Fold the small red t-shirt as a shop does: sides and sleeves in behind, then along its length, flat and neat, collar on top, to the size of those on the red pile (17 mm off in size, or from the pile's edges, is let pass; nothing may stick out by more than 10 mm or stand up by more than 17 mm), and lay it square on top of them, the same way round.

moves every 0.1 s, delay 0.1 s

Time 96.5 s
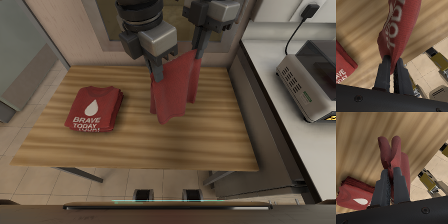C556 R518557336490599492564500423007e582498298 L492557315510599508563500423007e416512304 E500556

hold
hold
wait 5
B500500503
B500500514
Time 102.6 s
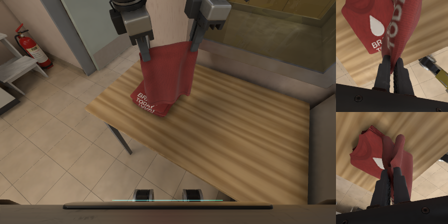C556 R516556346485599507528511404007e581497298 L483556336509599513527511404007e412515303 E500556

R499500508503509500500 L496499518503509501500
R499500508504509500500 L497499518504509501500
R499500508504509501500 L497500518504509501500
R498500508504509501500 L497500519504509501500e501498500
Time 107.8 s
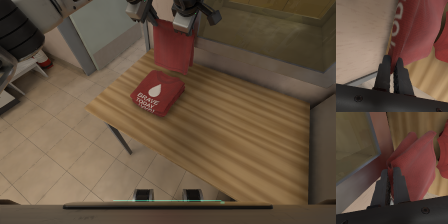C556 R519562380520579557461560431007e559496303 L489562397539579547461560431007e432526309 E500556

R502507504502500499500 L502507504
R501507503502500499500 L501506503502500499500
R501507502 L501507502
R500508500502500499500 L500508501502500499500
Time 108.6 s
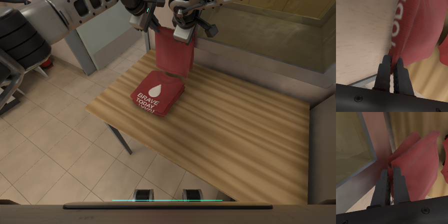C556 R520570382523576561462565434007e559502305 L489570399541576550462564433007e431532309 E500556

R499510499501500499500 L500510499
R499509498 L499509499501500499500
R499508497501500500500 L498508497
R497506495 L496507494501500500500
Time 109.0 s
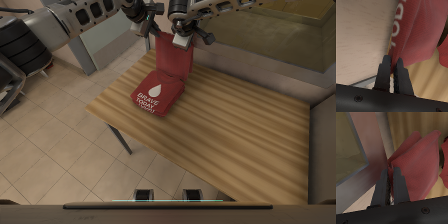C556 R520574381523575562463566434007e559504306 L489574398542575551463566435007e429534308 E500556

R495506491501500500500 L495506492
R494506489 L494506489
R494505488501500499500 L493506487e482502495
R494505488 L493506487501500499500e481500495
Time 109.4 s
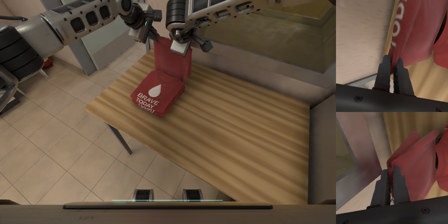C556 R517577377523574563463566435007e558504306 L487576394542574552463566435007e422536306 E500556

R493506488 L493506488
R493507489 L493507489
R494508489 L494507490
R495508490 L495508490
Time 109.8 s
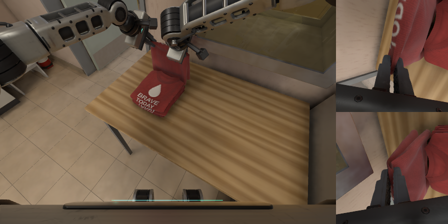C556 R515579373524574563464567435007e557504306 L484579390542574553463567436007e416536304 E500556

R495509490501500500500 L495509490
R495509490 L494509491
R494509490 L495509491501500500500
R494509491 L495509490
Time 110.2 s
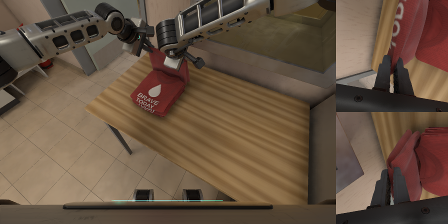C556 R512583368524573564463567436007e555505306 L482583385542574553463567436007e411539301 E500556

R495509491501500499500 L495509490
R495509490 L494509491500500499500
R495509490 L494509491
R495509491 L495509491
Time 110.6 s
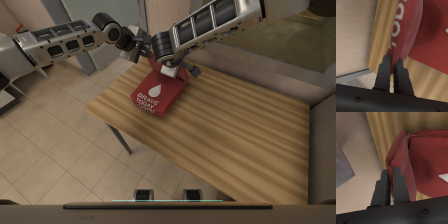C556 R510587364524573564464568436007e552507307 L479587381543573553464568436007e406541299 E500556

R495509491 L495509491501500500500
R495509491 L495510491
R495509491501500499500e496510502 L495510490
R495510491e498511502 L495509491501500499500
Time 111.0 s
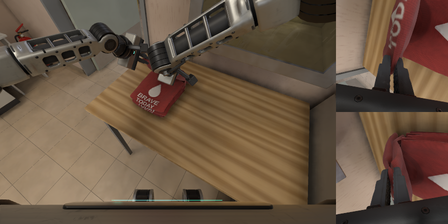C556 R508591360524572564464568437007e550510307 L477591377543572554464569437007e403543296 E500556

R495510491501500500500e498512502 L495509492
R495509492501500500500 L495509492
R495509492 L495509492501500500500
R495509491501500499500 L495509491
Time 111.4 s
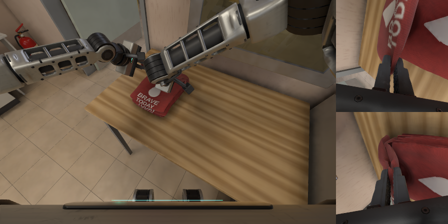C556 R505595356525571565465570437007e549514308 L475595373543571555465570437007e400545293 E500556

R496509491 L495509491501500499500
R496508492 L496508492
R496507492501500500500 L495508492
R495507491 L496507492501501500500
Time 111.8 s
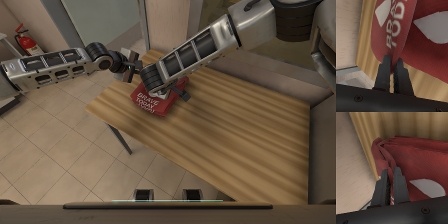C556 R503599352525571566465570438007e546516308 L473599370544570556465571438007e397546290 E500556

R495507491501500499500 L496507492
R495507492 L495507492501500499500
R496507493501500500500 L495507492
R496507492501500500500 L496506492501500500500
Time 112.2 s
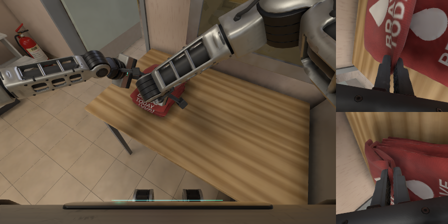C556 R501602349526570567466571439007e543519308 L471602366545569556465572439007e394548287 E500556

R495506492501500499500e496510500 L496506492501500500500
R495506492e497512500 L495506493501500499500
R496506493501500500500e499512500 L496506493501500499500e495501494
R496505493e497510501 L496505493
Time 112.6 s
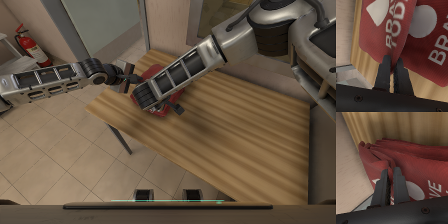C556 R499604345527569568466572440007e542523308 L469604363545568557466573440007e392549284 E500556

R497504493501500499500 L496504493501500500500
R496505493501500499500 L496506492
R496504493 L496504493
R497504493 L496503494501500499500
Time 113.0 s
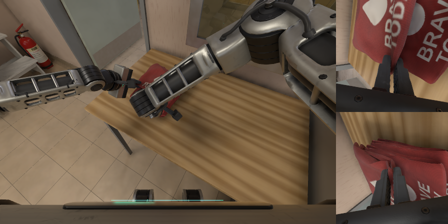C556 R498607342527568569467573441007e540526308 L467607360545568558466573441007e390550282 E500556

R497503494501500500500e500509500 L497503494
R496503494e502512500 L497504494
R497503494e500512499 L497503494
R497502495 L497502495
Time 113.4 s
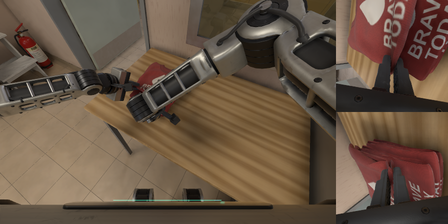C556 R496608340527567569467574441007e540529307 L466608357546567559467574442007e388550279 E500556

R498503495 L497503495
R500499500 L500499500
hold
hold
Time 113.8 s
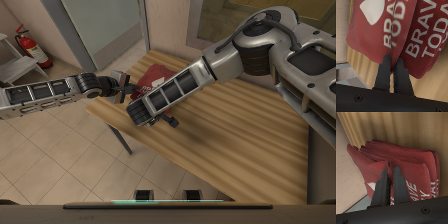C556 R496610339527567569467574441007e539531307 L465609356546567559467574442007e388551279 E500556

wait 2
R500503500 L500503499
R500507500 L500507499
R500509499e500510500 L500510500e500509500
R500500500 L500499500
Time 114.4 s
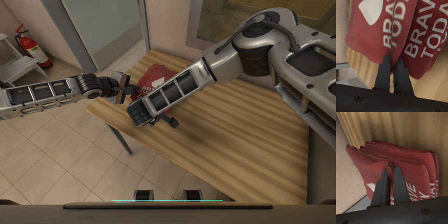C556 R496610339527567569467574442007e539532307 L465610356546567559467574442007e388552279 E500556

hold
hold
hold
R499500499 L499500499
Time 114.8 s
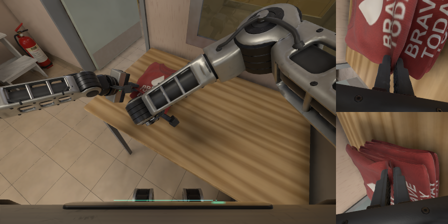C556 R496608339527567569467574442007e540530308 L465608356546567559467574442007e388550279 E500556

R499500498 L499500498
R498500497499500500500 L498500497
R498500496 L498501497499500501500
R498500496 L498501496
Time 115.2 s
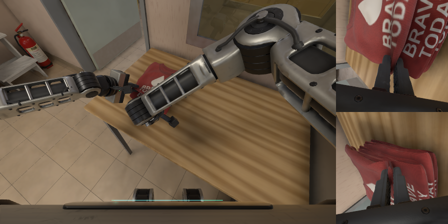C556 R495608338527567569467574441007e539530307 L465608355546567559467574441007e387550278 E500556

R498500496499500501500 L498500496
R497500496 L497500496499500500500
R498501496 L498500496
R498501496499500500500 L498501496499500501500
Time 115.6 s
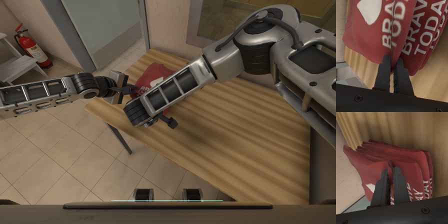C556 R494608337526568568466573440007e539531307 L464608354545568558466573440007e386550277 E500556

R498501496 L498501496
R498501497 L498500497
R498501497499500501500 L498500498
hold
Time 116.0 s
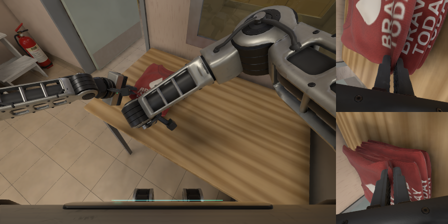C556 R494608335526569568466572440007e539531307 L463608352545569557466572440007e385549277 E500556

L500501499
R500500500
L500500500
R500500500500500500503 L500500500499500500503
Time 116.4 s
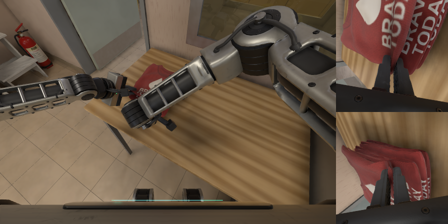C556 R493609335526569567465572439007e539531307 L463608352545569557466572440007e385549276 E500556

hold
R500500499500501500510 L500500500500500500509
L500500500500500500500
R499501499500500500510 L499501499499500500511
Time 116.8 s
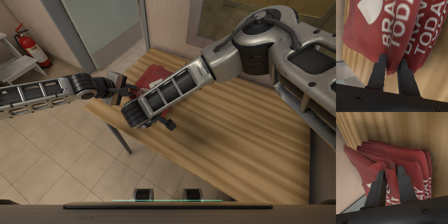C556 R493608335527569567465572440019e538531307 L463608352545569557466572440019e385549277 E500556

hold
R499502499 L499502499
R498502497499500500500 L498502497
R497502495 L497502494
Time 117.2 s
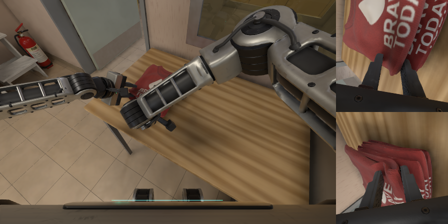C556 R493608335527569568465572440029e538531307 L463608352545569557466572440029e385549276 E500556

R495502492498500501500 L496502492499500501500
R494502491498500501503 L495502491498500501503
R494502491498500501500 L495502491498500501500
R494502490 L495502491498500501500
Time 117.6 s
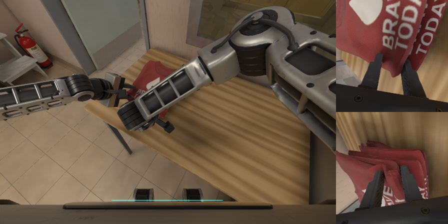C556 R492607332527569567465572439030e537531307 L461607349544570556465571439032e383548274 E500556

R494502491498500502500 L495502491497500501500
R494501491497499502503 L495501491
R495500491 L495499492498500501500
R496498492498500501500 L495497492498500501503
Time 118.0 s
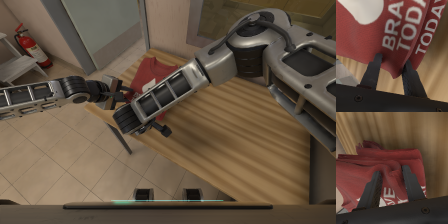C556 R489607328525572565464569437033e536531307 L459608345543572554464569437032e381546272 E500556

R496498492498500501500 L495497493498500501500
R497497494498500501500 L496497494498500501500
R497497494498500501500 L497497495498500501500
R498497496498500501503 L497497496498500501500
